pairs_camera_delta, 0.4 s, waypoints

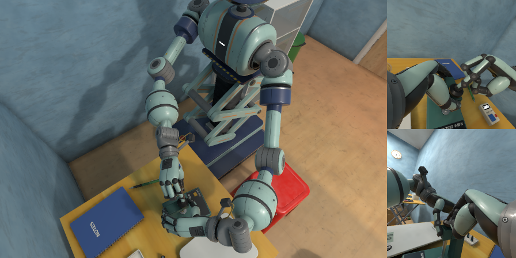R -36 220 667, 31 94 16, -18 22 -96, 0, tips 21 44 80, 17 48 125, 6 44 75, -10 40 66. L -48 248 687, -35 -22 91, 90 -34 27, 67, tips 15 -10 125, 21 -92 125, 4 -92 125, -13 -92 122. Camera 828, 3 -56 -83

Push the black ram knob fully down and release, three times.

R: position x=-1 y=-9 z=-16 rotation rx=+0.6 ry=+0.0 rz=+0.3 thumb thumb_x=+1 thumb_y=+1 thumb_z=+0 index index_x=+0 index_y=+1 index_z=+0 middle middle_x=+0 middle_y=-1 middle_z=+0 ring ring_x=+0 ring_y=+0 ring_z=+0 | L: position x=+0 y=+0 z=+0 rotation rx=+0.1 ry=+0.0 rz=+0.1 grip=-15 thumb thumb_x=+1 thumb_y=-20 thumb_z=-2 index index_x=+0 index_y=+13 index_z=+0 middle middle_x=+0 middle_y=+6 middle_z=+0 ring ring_x=+1 ring_y=+3 ring_z=+0
